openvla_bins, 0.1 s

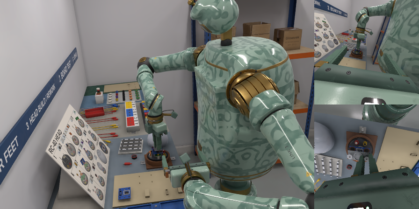R 2 180 1228, 8 92 38, 48 30 -83, 14. L 82 174 922, -13 -36 92, 99 -11 10, 110. Base. Camera 718, -7 -93 -37

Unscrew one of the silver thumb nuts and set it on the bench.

127 128 128 124 88 112 22 128 128 128 128 128 128 255 128 128 128
